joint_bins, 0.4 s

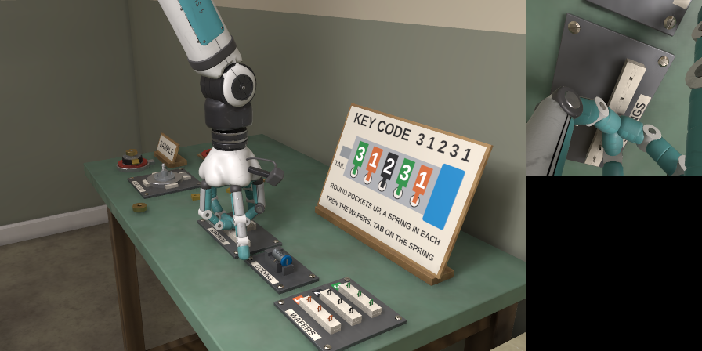R joints -2 61 90 0 29 -137, 617 18 23, 0 0 -100, -75 66 0, 0, tips 0 -5 132, 100 -32 140, 6 5 134, -5 4 133, -89 -29 145. Torso joints 807. Base. Camera 173 -657 426, 57 74 -36, 80 -61 0

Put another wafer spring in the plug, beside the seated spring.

128 124 130 128 130 128 13 128 128 128 128 128 128 128 128 128 128 128 128 128 128 128 128 128 128 128
